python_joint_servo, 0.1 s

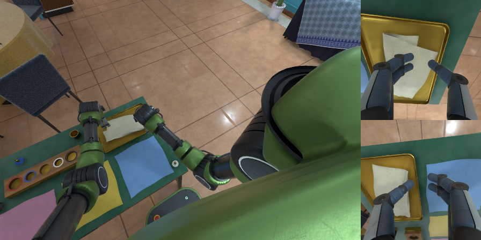R joints -17 4 99 -13 -65 -160, 542 -101 101, 0 0 -100, -100 2 0, 28, tips 0 -23 145, 12 22 147, -12 22 146. L joints -13 34 52 -11 -46 -163, 717 93 72, 0 0 -100, 100 -1 0, 29, tips 0 23 146, 12 -22 147, -12 -22 146. Torso joints 713. Base. Head -32 60. Camera 92 -36 902, 42 -27 -87, -53 -85 0
right.servo_j([-0.304, 0.070, 1.733, -0.228, -1.134, -2.796])
right.gripper.move(0.028)
right.move_thumb(0.000, -0.023, 0.145)
right.move_index(0.012, 0.022, 0.147)
right.move_middle(-0.012, 0.022, 0.146)
left.servo_j([-0.223, 0.586, 0.902, -0.198, -0.804, -2.840])
left.gripper.move(0.029)
left.move_thumb(0.000, 0.023, 0.146)
left.move_index(0.012, -0.022, 0.147)
left.move_middle(-0.012, -0.022, 0.146)
torso.move(0.713)
base.move(0.000, 0.000, 0.000)
head.move(-0.559, 1.047)

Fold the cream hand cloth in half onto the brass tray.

right.move_index(0.012, 0.023, 0.147)
right.move_middle(-0.012, 0.023, 0.147)
left.servo_j([-0.222, 0.598, 0.880, -0.199, -0.796, -2.840])
left.move_thumb(0.000, 0.024, 0.145)
left.move_index(0.012, -0.023, 0.147)
left.move_middle(-0.012, -0.023, 0.147)
head.move(-0.557, 1.047)
